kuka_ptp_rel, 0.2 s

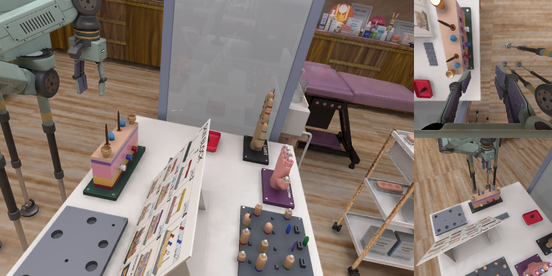R joints 85 111 -48 115 -49 114 133, 514 -102 250, 0 0 -100, -100 -9 0, 50. Torso joints 553. Camera 986 -801 622, -12 84 -53, 96 23 14

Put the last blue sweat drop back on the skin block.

END
